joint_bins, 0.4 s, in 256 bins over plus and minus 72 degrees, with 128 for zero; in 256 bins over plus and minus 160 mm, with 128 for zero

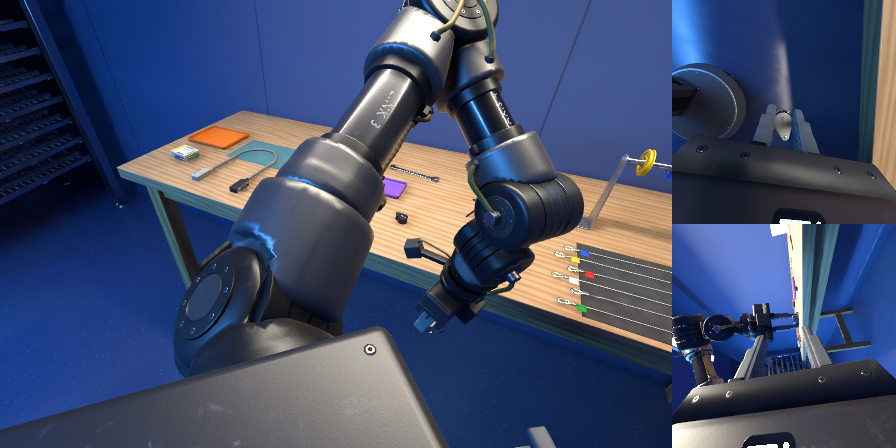R joints 14 7 -47 119 -33 -21 -63, 353 165 76, 21 98 0, 6 -1 -100, 49. L joints -52 142 32 139 -64 4 111, 339 386 56, -12 26 -96, 90 44 1, 24. Torso joints 631. Camera 76 83 541, 24 76 -60, 95 -30 0

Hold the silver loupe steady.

127 112 122 107 136 130 115 84 109 133 164 127 110 138 154 0 128
